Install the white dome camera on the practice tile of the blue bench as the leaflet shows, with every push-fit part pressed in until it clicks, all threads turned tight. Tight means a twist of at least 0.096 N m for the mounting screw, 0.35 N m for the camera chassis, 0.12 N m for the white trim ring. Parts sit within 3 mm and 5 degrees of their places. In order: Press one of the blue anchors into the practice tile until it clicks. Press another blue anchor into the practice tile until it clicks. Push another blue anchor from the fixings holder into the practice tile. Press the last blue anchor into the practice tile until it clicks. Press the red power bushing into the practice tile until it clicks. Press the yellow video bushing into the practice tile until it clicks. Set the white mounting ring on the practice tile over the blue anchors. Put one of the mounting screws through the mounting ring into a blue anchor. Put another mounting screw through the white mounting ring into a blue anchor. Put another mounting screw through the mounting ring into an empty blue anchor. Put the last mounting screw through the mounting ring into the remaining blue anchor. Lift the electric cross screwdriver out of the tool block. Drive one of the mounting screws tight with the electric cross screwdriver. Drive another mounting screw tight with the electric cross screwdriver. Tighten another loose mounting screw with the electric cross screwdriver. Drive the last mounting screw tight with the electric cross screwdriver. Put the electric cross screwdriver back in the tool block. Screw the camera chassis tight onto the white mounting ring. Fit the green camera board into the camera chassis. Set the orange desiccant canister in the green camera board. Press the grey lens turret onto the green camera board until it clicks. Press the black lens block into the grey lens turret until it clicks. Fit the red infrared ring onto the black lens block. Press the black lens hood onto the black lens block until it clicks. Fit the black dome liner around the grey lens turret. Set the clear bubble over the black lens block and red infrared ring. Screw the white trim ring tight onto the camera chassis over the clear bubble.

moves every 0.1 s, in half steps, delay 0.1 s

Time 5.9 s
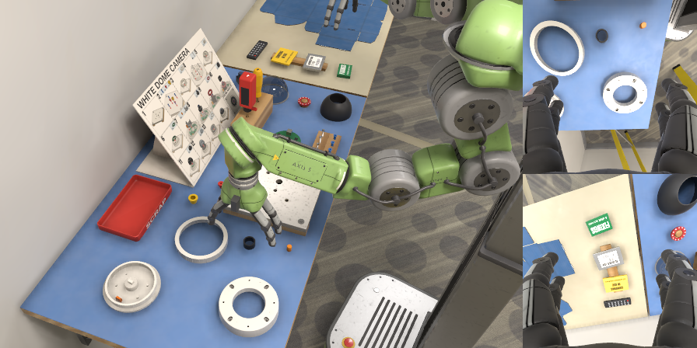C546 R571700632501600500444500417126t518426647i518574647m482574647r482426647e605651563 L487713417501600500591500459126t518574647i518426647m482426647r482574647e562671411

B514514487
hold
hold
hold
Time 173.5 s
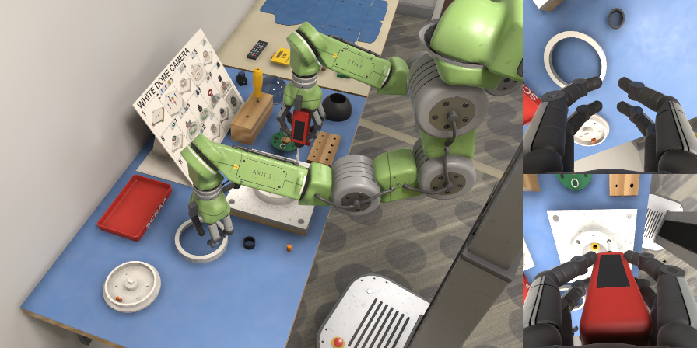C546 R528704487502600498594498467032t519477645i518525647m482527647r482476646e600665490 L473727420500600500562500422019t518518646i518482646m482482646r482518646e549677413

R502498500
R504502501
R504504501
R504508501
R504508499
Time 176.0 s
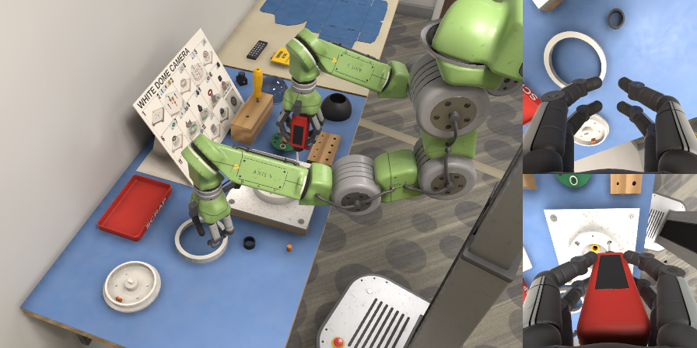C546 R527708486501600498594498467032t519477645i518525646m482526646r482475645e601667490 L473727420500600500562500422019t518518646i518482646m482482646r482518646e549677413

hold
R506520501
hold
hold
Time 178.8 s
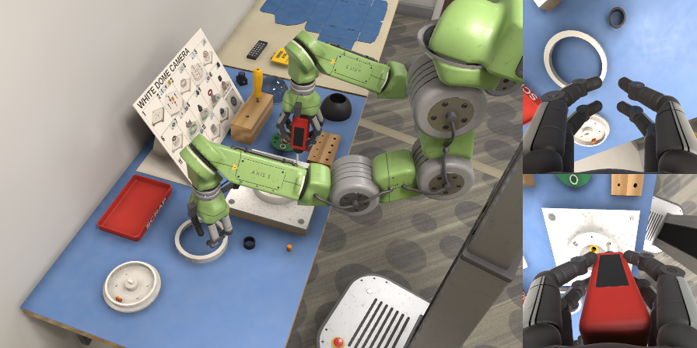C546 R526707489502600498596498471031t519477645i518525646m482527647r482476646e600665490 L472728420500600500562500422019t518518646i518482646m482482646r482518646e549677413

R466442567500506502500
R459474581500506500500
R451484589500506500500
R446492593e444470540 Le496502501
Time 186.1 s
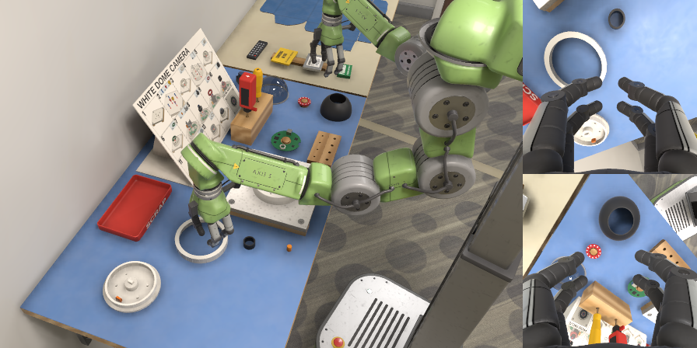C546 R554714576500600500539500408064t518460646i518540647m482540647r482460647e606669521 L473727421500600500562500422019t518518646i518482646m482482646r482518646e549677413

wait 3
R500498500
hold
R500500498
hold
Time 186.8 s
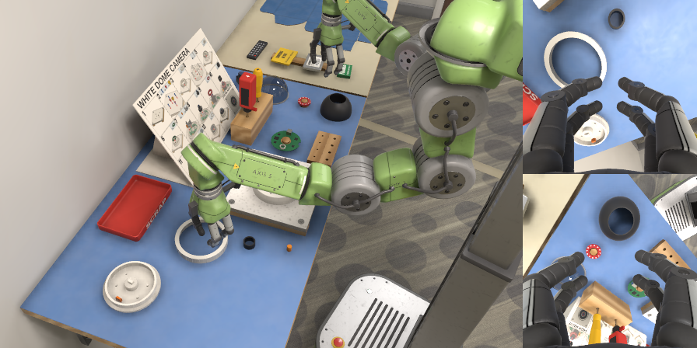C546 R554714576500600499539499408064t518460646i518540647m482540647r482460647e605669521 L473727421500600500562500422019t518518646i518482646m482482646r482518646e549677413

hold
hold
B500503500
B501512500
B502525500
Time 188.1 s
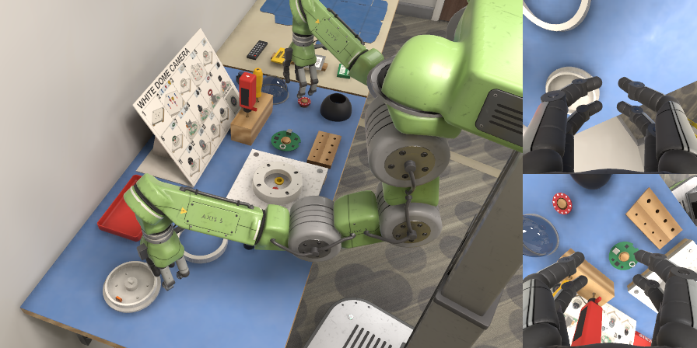C546 R528713544501600500539500408064t518460646i518540647m482540647r482460647e580669490 L446728388500600500562500422019t518518646i518482646m482482646r482518646e523677382

B501515500
hold
hold
hold
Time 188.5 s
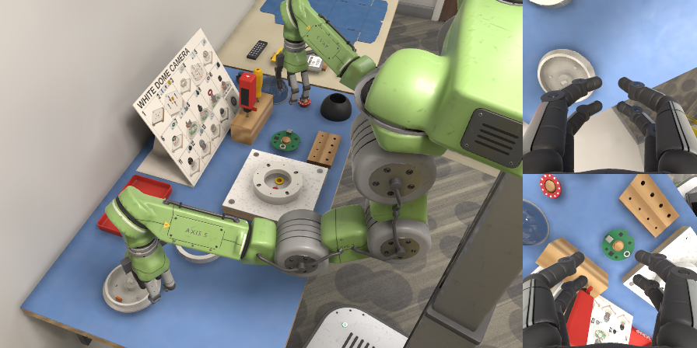C546 R525714541500600500539500408064t518460646i518540647m482540647r482460647e577669487 L444727386500600500562500422019t518518646i518482646m482482646r482518646e521677379

hold
hold
L497502495t500501500i500499500m500499500r500501500
L492504502500492500500t500507500i500493500m500493500r500507500
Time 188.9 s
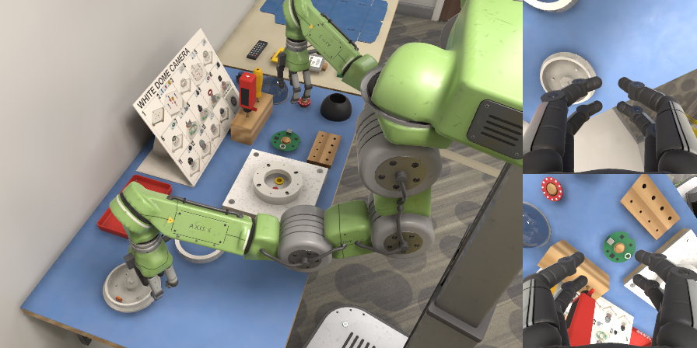C546 R526714542500600500539500408064t518460646i518540647m482540647r482460647e577669487 L445727386500600500562500422020t518518646i518482646m482482646r482518646e521677379

L488504509500484500500t500512500i500488500m500488500r500512500
L481506517500476500500t500517500i500483500m500483500r500516500
L474508522500472500500t500518500i500482500m500481500r500518500
L471510525500466500500t500518500i500481500m500481500r500519500
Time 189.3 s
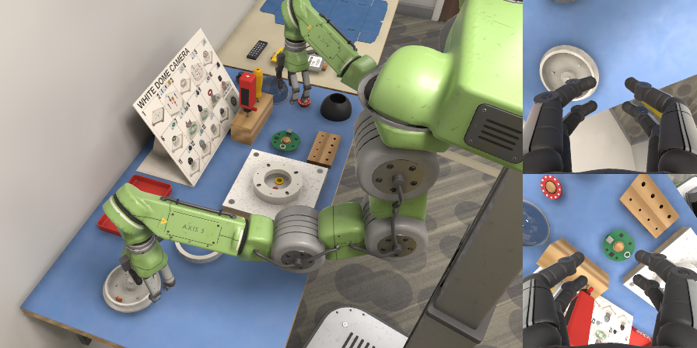C546 R526714542500600500539500408064t518460646i518540647m482540647r482460647e577669487 L441729389501600500572500430046t518532646i518469647m482469647r482530646e516676380

L467510524500462502500t500518500i500481500m500481500r500520500
L468512522500460502500t500518500i500480500m500481500r500520500
L470512519500462502500t500517500i500481500m500481500r500519500
L474512518500462502500t500516500i500481500m500481500r500519500
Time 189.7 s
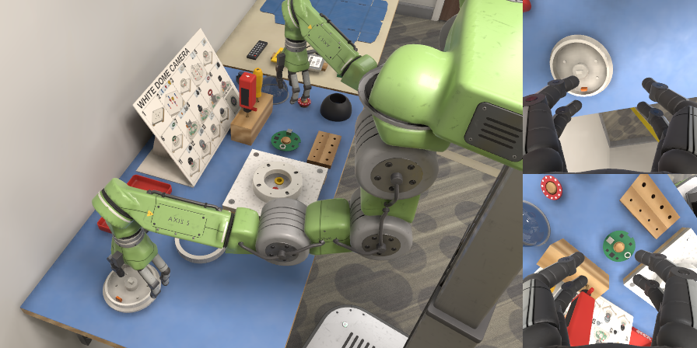C546 R526714542500600500539500408064t518460646i518540647m482540647r482460647e577669487 L434732394501600500588499452091t518554647i518447647m482447647r482554647e509673382

L475512518500462502500t500515500i500483499m500483499r500516499
L479512517500462502500
L479514517500462500500t500506500i500495500m500495500r500505500
L472522521500472502500
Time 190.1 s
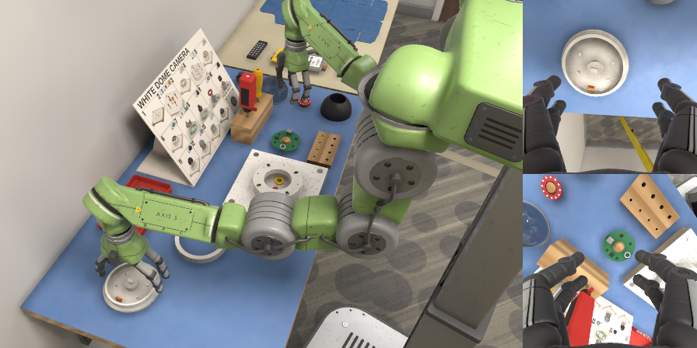C546 R526714542500600500539500408064t518460646i518540647m482540647r482460647e577669487 L429734398500600500598500478126t518571647i518427646m482428646r482571646e504671384

L468534522500484502500
L475540518
L486538509
L497524503
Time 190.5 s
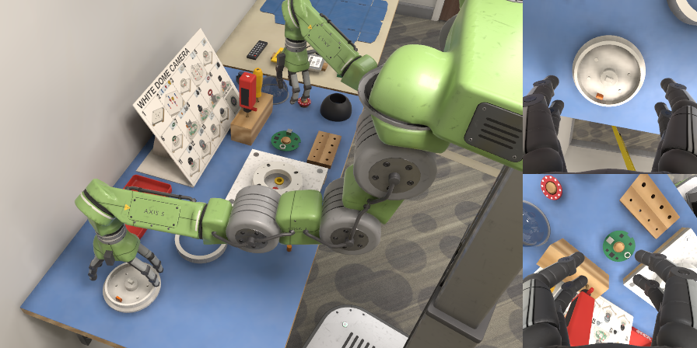C546 R526714542500600500539500408064t518460646i518540647m482540647r482460647e577669487 L423742402501600500599499489126t518573647i518427647m482427647r482573647e498671386

hold
L504498499
hold
L502500500
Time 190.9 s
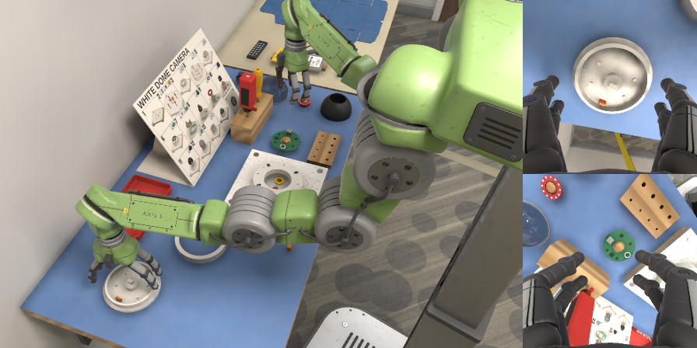C546 R526714542500600500539500408064t518460646i518540647m482540647r482460647e577669487 L423744402500600500599500488126t518573647i518427647m482427647r482573647e498671386

L507510503
L511520504
L511528502
L506530501
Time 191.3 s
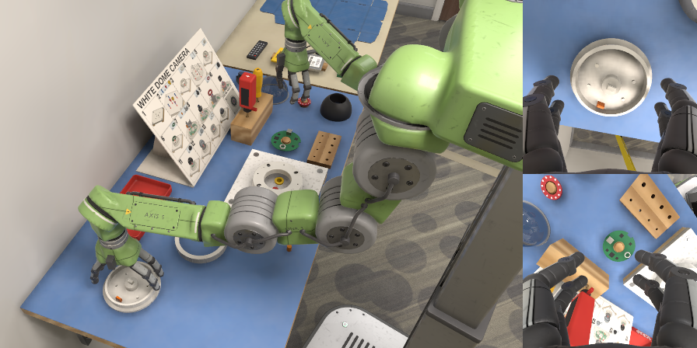C546 R526714542500600500539500408064t518460646i518540647m482540647r482460647e577669487 L424747402500600500599500488126t518573647i518427647m482427647r482573647e499673386

L502528500
L502522500
L502512500
hold
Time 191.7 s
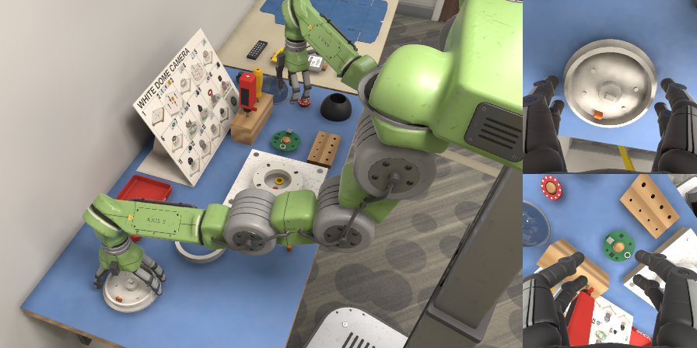C546 R526714542500600500539500408064t518460646i518540647m482540647r482460647e577669487 L424753402500600500599500488126t518573647i518427647m482427647r482573647e498674387

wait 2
Lt500495500i500504500m500504500r500495500
hold
Lt500495500i500504500m500504500
Lt500497500i500504500m500504500r500496500
Lt500497500i500504500m500504500r500496500
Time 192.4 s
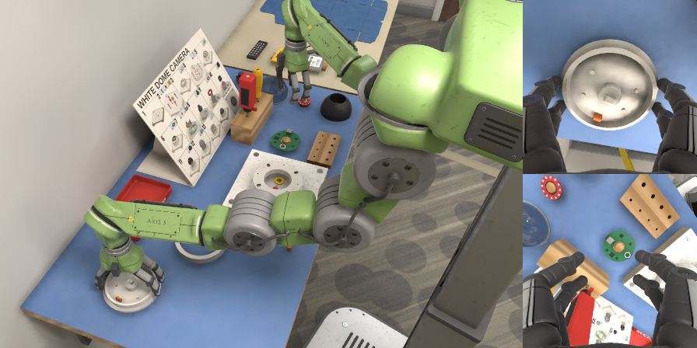C546 R526714542500600500539500408064t518460646i518540647m482540647r482460647e577669487 L424753402500600500599500488119t518567647i518432647m482432647r482567647e498674387

Li500504500r500496500
Lt500498500i500503500m500503500r500496500
Lt500497500i500504500m500499500r500501500
Li500499500
Lt500495501i500509502m500510502r500490502
Lt500481503i500531503m500532503r500468502
Lt500468501i500551498m500551498r500449497
L504486501t500464500i500556495m500555496r500445495
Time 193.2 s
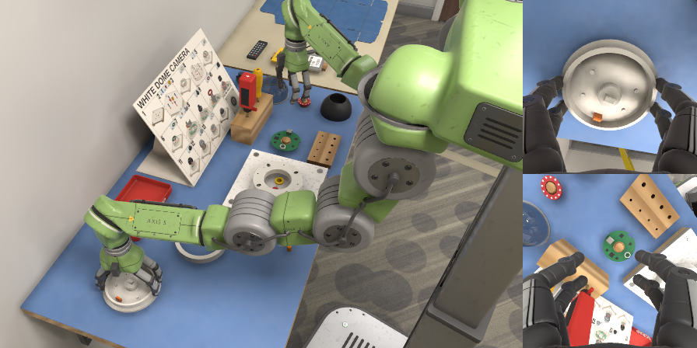C546 R526714542500600500539500408064t518460646i518540647m482540647r482460647e577669487 L424753402500600500599500488109t519562647i518437647m482436647r482563647e498674387

L509468504i500555495
L520454516
L538452530500506500500
L548460538500522500500
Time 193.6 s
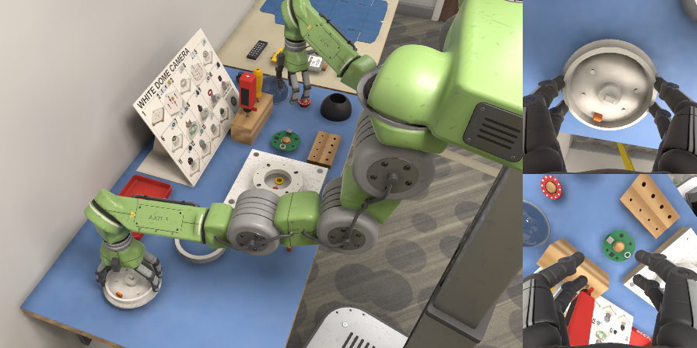C546 R526714542500600500539500408064t518460646i518540647m482540647r482460647e577669487 L426747405500600500599500488108t519562647i518438648m482437648r482562647e503674387

L545472537500544500500e533512511
L544480537500560500500e529514510
L548484540500566498500e531512511
L556484547500568498500e535510510
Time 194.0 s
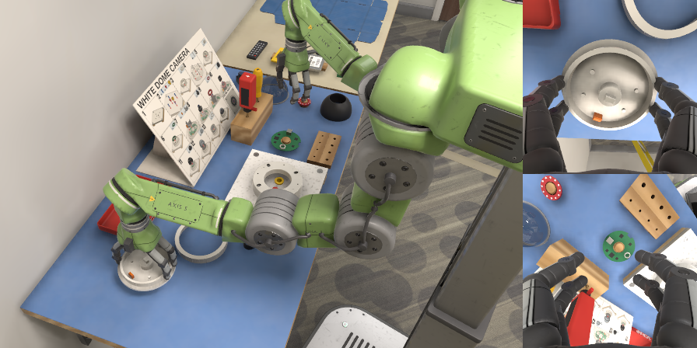C546 R526714542500600500539500408064t518460646i518540647m482540647r482460647e577669487 L436741413499600500590501456108t519562647i518438648m482437648r482562647e511676389

L564484553500568498500e540510511
L569482558500566500500e540510511
L571482559500566500500
L573484559500566498500
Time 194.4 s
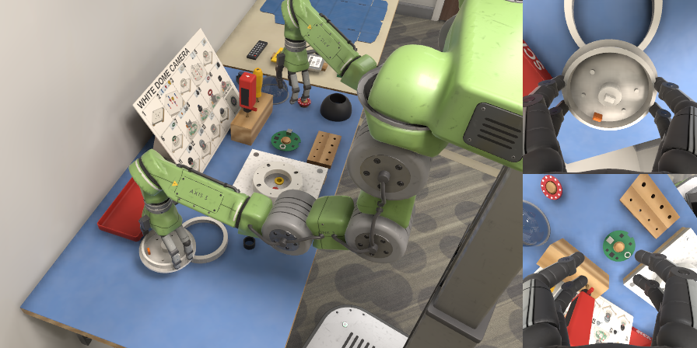C546 R526714542500600500539500408064t518460646i518540647m482540647r482460647e577669487 L449738424499600500560501420108t519562647i518438648m482437648r482562647e520679390

L571484559500566498500
L571484559500566498500
L571484559500566498500
L571484559500566498500
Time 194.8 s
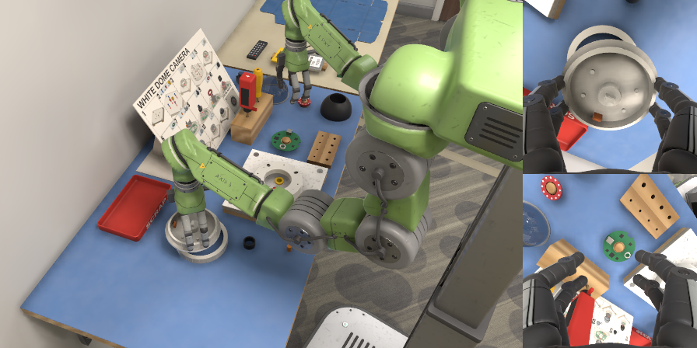C546 R526714542500600500539500408064t518460646i518540647m482540647r482460647e577669487 L463735436499600499516500401108t519562647i518438648m482437648r482562647e527680392

L571484559501566498500
L571482559502566500500
L571482559500566500500
L571484559500566498500
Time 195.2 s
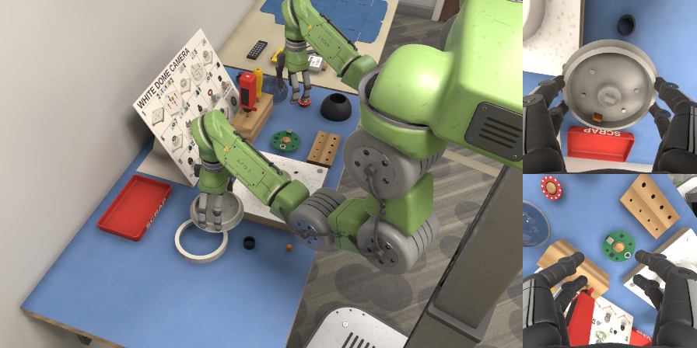C546 R526714542500600500539500408064t518460646i518540647m482540647r482460647e577669487 L478732449499600500469499405108t519562647i518438648m482437648r482562647e532680394

L569484560500566498500
L569484560500566498500
Re499498502 L571482559501566498500e508504527
L568484554501566498500
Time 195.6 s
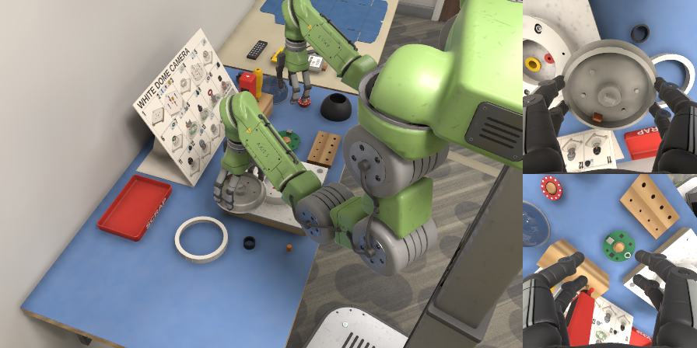C546 R526714542500600500539500408064t518460646i518540647m482540647r482460647e577669487 L492729462499600499428499431108t519562647i518438648m482437648r482562647e535679399

L560486548500566500500
L551490542500566500500
L543494535501566498500i501554495m501553496r501445495
L541500534501554498500i501554495m501553496r501445495
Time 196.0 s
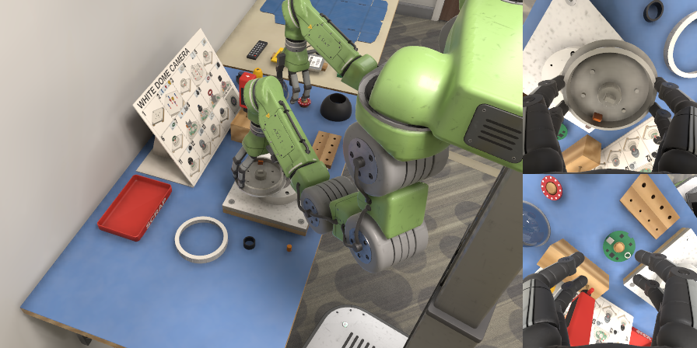C546 R526714542500600500539500408064t518460646i518540647m482540647r482460647e577669487 L504727472499600499404499472108t519562647i518438648m482437648r482562647e536680404

L545508537500534500500i501554495m501554496r501445495
L542514531500516500500i501554495m501554496r501445495
L527520520i501554495m501554496r501445495
L512522507i501554495m501554496r501445495
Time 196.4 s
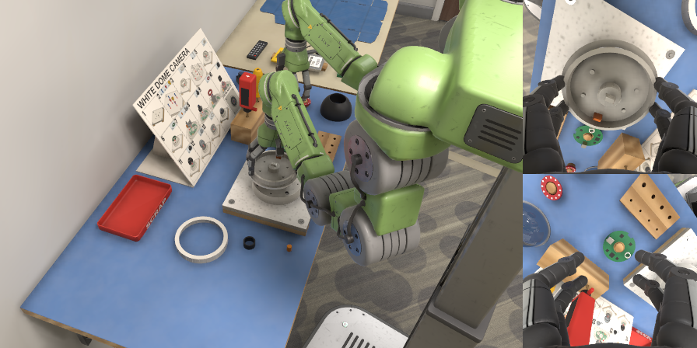C546 R526714542500600500539500408064t518460646i518540647m482540647r482460647e577669487 L513729479500600499400499494108t519562647i518438648m482437647r482562647e538680407

L507514503i501554495m501554496r501445495
L503508497i501554495m501554496r501445495
L501502498i501554495m501554496r501445495
Lt499465500i501554495m501554496r501445495
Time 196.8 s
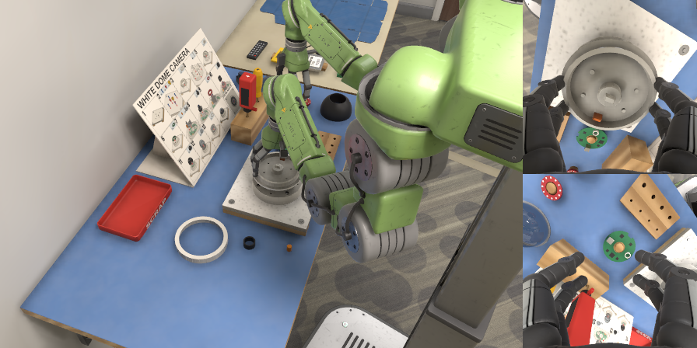C546 R526714542500600500539500408064t518460646i518540647m482540647r482460647e577669487 L514733480500600499400500494108t519562647i518438648m482437647r482562647e538681408

R501498498 Li502554495m502554496r501445495
Li502554495m502554496r502445495
Li502554495m502554496r502445495
Li502554495m502554496r502445495
Li502554495m502554496r502445495
Li502554495m502554496r502445495
L501500496i502554495m502554496r502445495
Li502554495m502554496r502445495
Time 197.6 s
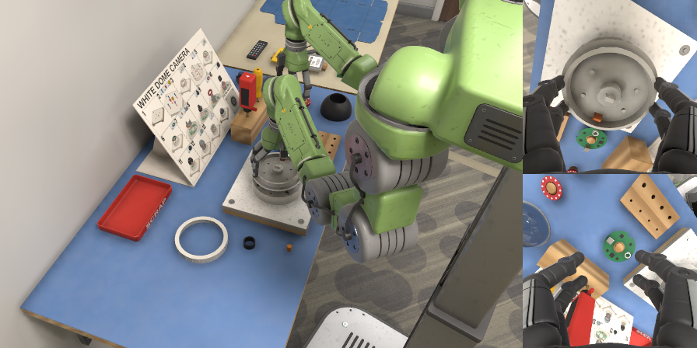C546 R526714542500600500539500408064t518460646i518540647m482540647r482460647e577669487 L514733480500600500400500494108t519562648i518438648m482437647r482562647e538681407

L499498496i502554495m502554496r502445495
Li502554495m502554496r502445495
Li502554495m502554496r502445495
L501498496i502554495m502554496r502445495
L503502495i502554495m502554496r502445495
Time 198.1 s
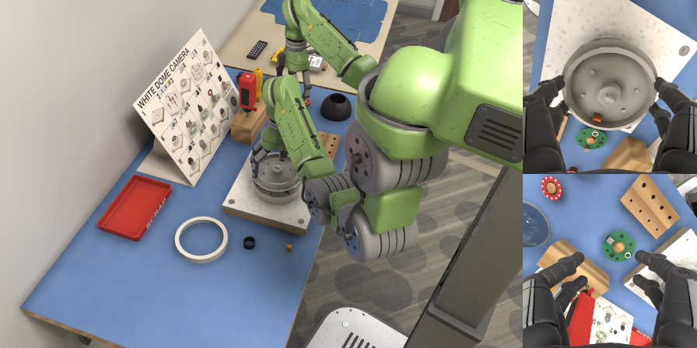C546 R526714542500600500539500408064t518460646i518540647m482540647r482460647e577669487 L514733480500600499400500494108t519562648i518438648m482437647r482562647e538681407

L503508495t498465499i502554494m502554495r502445494
L503512495500500498500i502554494m502554495r502445494
L503512495i502554495m502554496r502445495
L501512496i502554495m502553496r502445495
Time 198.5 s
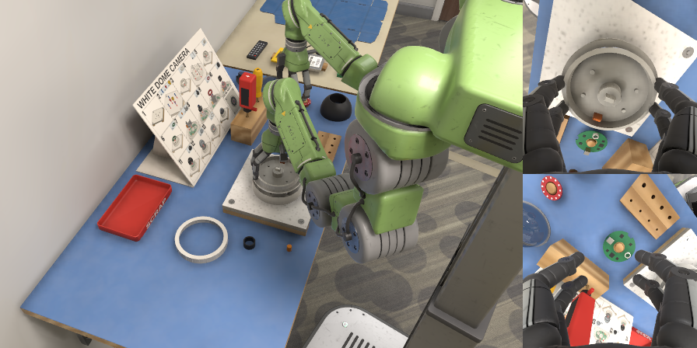C546 R526714542500600500539500408064t518460646i518540647m482540647r482460647e577669487 L514735479501600499400501494108t519562647i518438647m482437647r482562647e538682407

L501512498i502554495m502554496r502445495
L500512498i502554495m502554496r502445495
L501510498i502554495m502554496r502445495
L501504498500500500500i502554495m502554496r502445495
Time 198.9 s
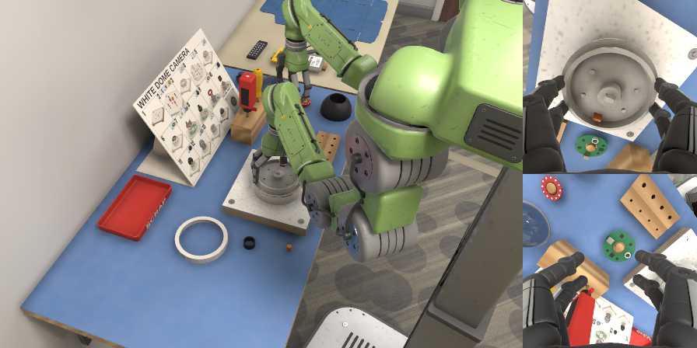C546 R526714542500600500539500408064t518460646i518540647m482540647r482460647e577669487 L514738479500600499400500494108t518562647i518438648m482437647r482562647e538683407

Li502554495m502554496r502445494
Li502554495m502553496r502445494
Li502554495m502554496r502445494
L500502498500504498500i502554495m502554496r502445495
L500502498500522498500i502554495m502554496r502445495
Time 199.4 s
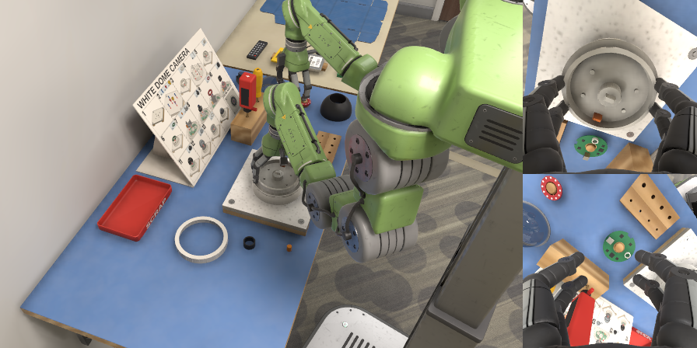C546 R526714542500600500539500408064t518460646i518540647m482540647r482460647e577669487 L514738479500600499400500495108t518562647i518438647m482437647r482562647e538683407

L500502498500542500500i502554495m502554496r502445494
L500502498500560500500i502554495m502554496r502445494
L501502498500574498500i502554495m502554496r502445494
L501502498500584500500i502554495m502554496r502445494
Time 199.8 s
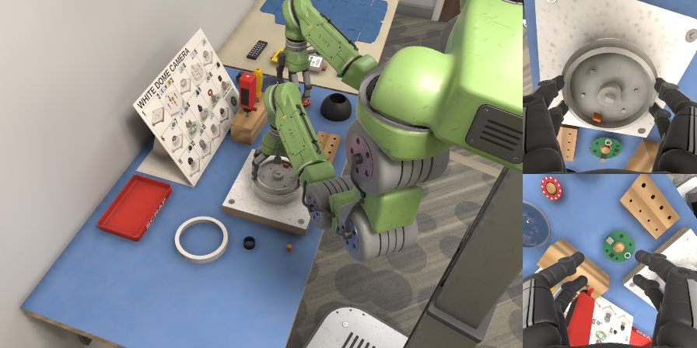C546 R526714542500600500539500408064t518460646i518540647m482540647r482460647e577669487 L514738479500600499404500526108t518562647i518438647m482437647r482562647e538684407

L501502498500590500500i502554495m502554496r502445495
L501502498500590500500i502554495m502554496r502445494
L501500498500588500500i502554495m502554496r502445494
L501500498498582500500i502554495m502554496r502445494
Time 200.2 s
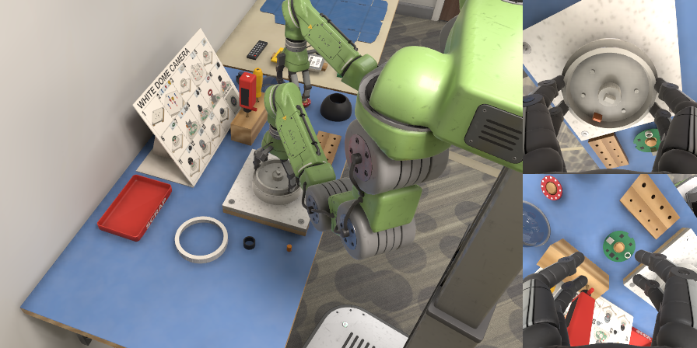C546 R526714542500600500539500408064t518460646i518540647m482540647r482460647e577669487 L514738479499600499438500578108t518562647i518438647m482437647r482562647e538686407

L501500498498572500500i502554495m502553496r502445494
L501500498500560500500i502554495m502554496r502445494
L501498498500550500500i502554495m502553496r502445494
L501498498500540500500i502554495m502554496r502445494
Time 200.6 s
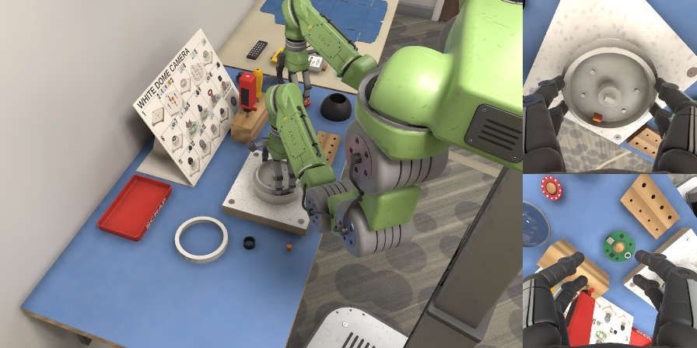C546 R526714542500600500539500408064t518460646i518540647m482540647r482460647e577669487 L514738479498600500482500598108t519562647i518438647m482437647r482562647e539687407

L501498498500530500500i502554495m502553496r502445494
L501498498500518500500i502554495m502554496r502445494
Li502554495m502553496r502445494
Li502554495m502553496r502445494
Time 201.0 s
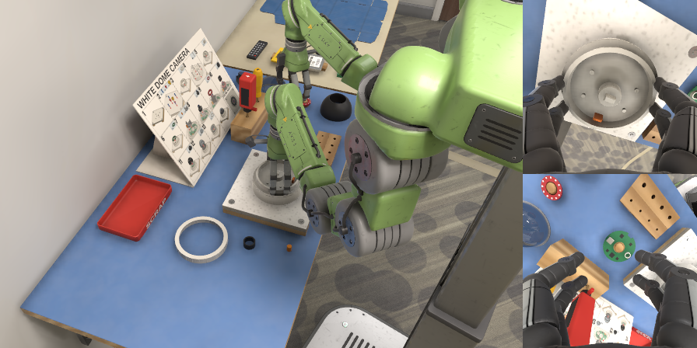C546 R526714542500600500539500408064t518460646i518540647m482540647r482460647e577669487 L514738479499600500496500600108t519562647i518438647m482437647r482562647e539687407

Li502554495m502553496r502445494
R501500498t500503500i500497500m500497500r500503500 Lt498474501i502542499m502541500r502457499
R501506498500492500500t500508500i500492500m500492500r500508500 L501500496t499491501i501514502m501514502r501485502
R502516500500484500500t500512500i500488500m500488500r500512500 Lt500501500i500499500m500499500r500501500
R502526501500476500500t500512500i500488500m500488500r500512500 Lt500501500i500499500m500499500r500501500
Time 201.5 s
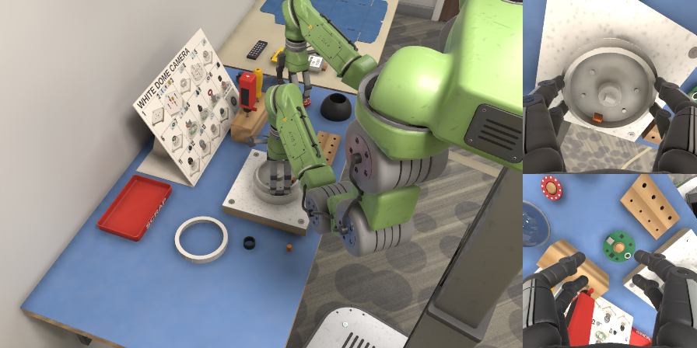C546 R526715542500600500542500409055t518465647i518536647m482536647r482464647e577669487 L514738479499600500496500600110t519563647i518437647m482437647r482563647e539687406

R503532503500472500500t500511500i500488500m500488500r500513500 L501498498t500501500i500498500m500498500r500501500
R502538501500466502500t500504499i500493498m500493498r500507498 Lt500501501i500498501m500498501r500501501
R502540501502464501500t500514495i500479493m500479493r500521493 L501492498t499506500i500494501m500494501r500505501
R505540503502462500500t500502500i500497500m500497500r500502500 L501476498t499509500i500492499m500491499r500508500
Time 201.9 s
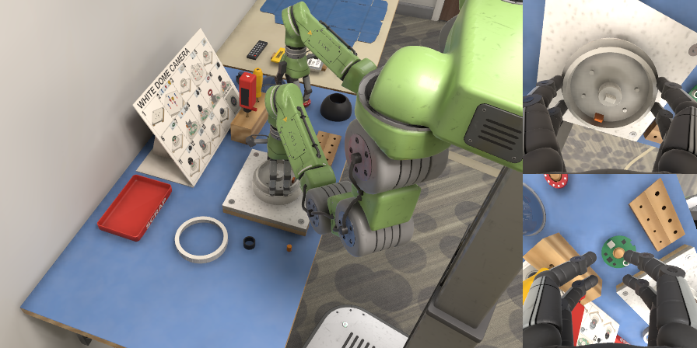C546 R526722543500600500561500421031t518476646i518523646m482523646r482477646e578672487 L514738479498600500499500600116t520565647i518434647m482433647r482566647e539687407

R503538503500460500500t500508498i500488497m500489497r500512497 L499456496t499508499i500495499m500494499r500506499
R503536503500460502500t500495502i500507503m500507503r500493503 L494436491t499503499m500499499
R502534501500462502500t500497502m500505502 L488426484498498500500
R502532501502462501500 L472428469498490500500
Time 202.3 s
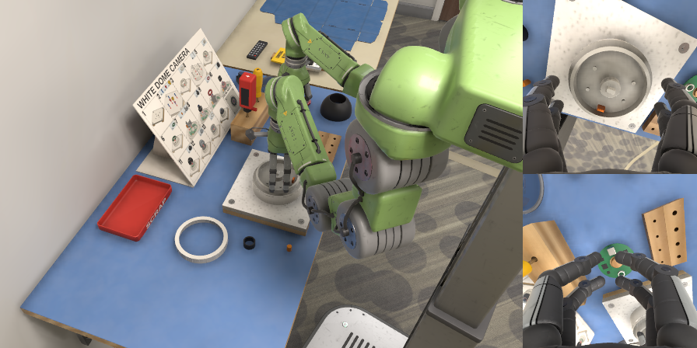C546 R527731545500600500581500441018t518482645i518515645m482516645r482484645e578674487 L514728479498600500500500600126t519573646i518427647m482427647r482573647e538683407

R502530501502462501500 L458438452500478500500
R502534501502468500500e502508500 L445456439500460498500m500499500e488464468
R502536501500476500500 L439474432500446498500
R502540501 L433488425500440498500
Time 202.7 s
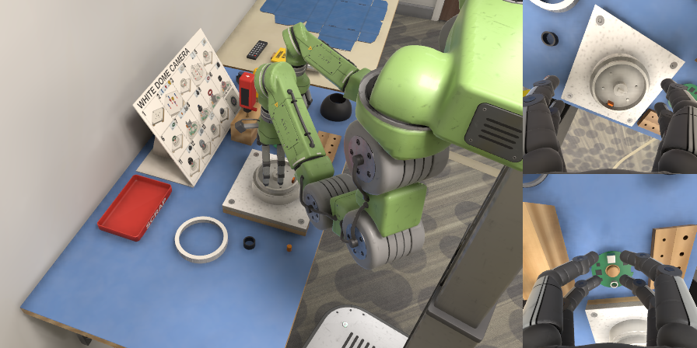C546 R527738546501600500593499463026t518479647i518521646m482521646r482479646e578675488 L504717469499600500479499598126t518573646i518427647m482427647r482573647e536677401

R502542500 L430496420498442500500
R502526500502500501500 L429498416498444500500
L434500413500446500500
L439500407500446500500
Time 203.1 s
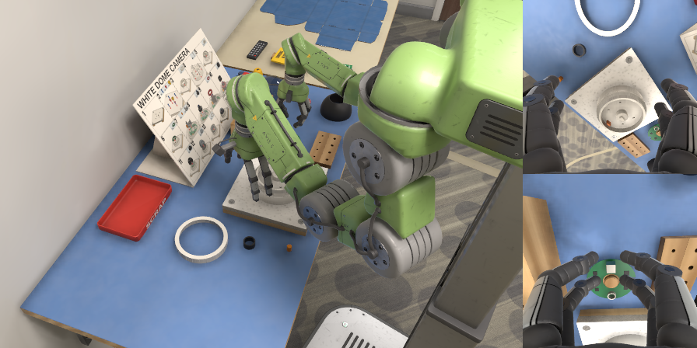C546 R527745546500600500594500466026t518479647i518521646m482521646r482479646e578678488 L490716453500600500442500581126t518573646i518427647m482427647r482573646e535676393

L445500404498444500500
L450500401498444500500
R500498498 L454500400500446500500
L459500396500446500500
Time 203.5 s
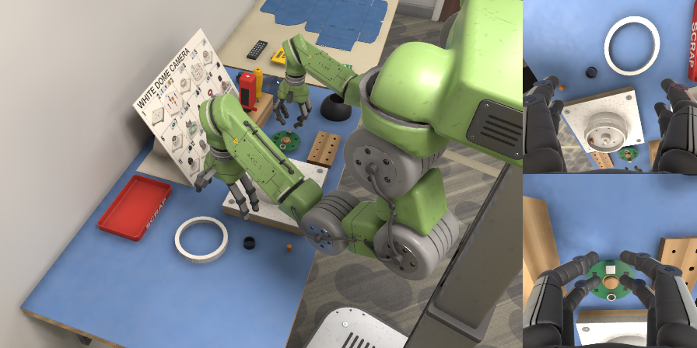C546 R527745546500600500594500466026t518479647i518521646m482521646r482479646e578678488 L479716433500600500415500552126t518573646i518427647m482427647r482573646e536676385

L466500397498444500500
L471500404498442500500
L476500413498442500500
L480500424498452500500
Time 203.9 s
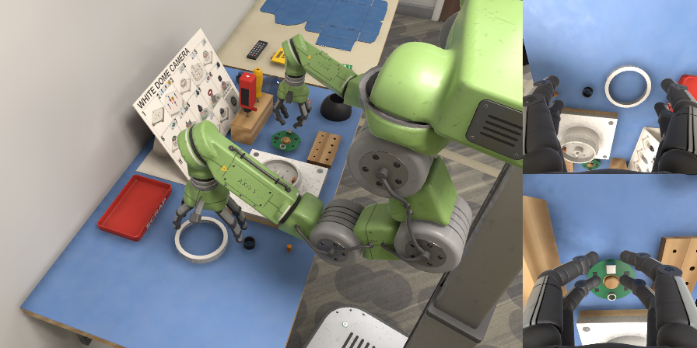C546 R527745546500600500594500466026t518479647i518521646m482521646r482479646e578678488 L471716413500600501401500514126t518573646i518427647m482427647r482573646e539674380

L484502438498464500500
L486504448
L490506457500494500500
L494504473
